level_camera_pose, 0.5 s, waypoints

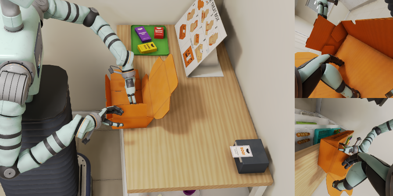R -37 1210 996, 92 37 9, -11 3 99, 48, tips 12 9 104, 18 70 105, 3 69 106. L 11 1317 1198, 20 98 2, -18 2 98, 81, tips 14 8 102, 18 -85 105, 4 -90 105. Base. Camera 2190, 4 73 68, 100 -6 0
R491803499592537509489503599048t500500500i500500500m500500500 L503829549520598502482502598081t500500500i500500500m500500500 B500500500

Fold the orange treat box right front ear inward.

R487805483592537509489503599048m501502499 L503832550520598504482499598068t500498501i503511502
